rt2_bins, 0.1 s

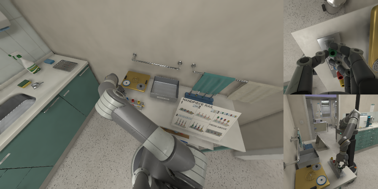R 440 555 90, 9 -3 -100, 95 -31 9, 20, tips 0 -17 175, 30 4 173, 0 27 180, -30 4 173. Base. Camera 7 179 904, 54 19 -82, 33 -95 0

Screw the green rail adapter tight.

0 128 128 128 128 127 115 246 128 128 128 128 128 128 128 128 128 128 128 128 128 128 128
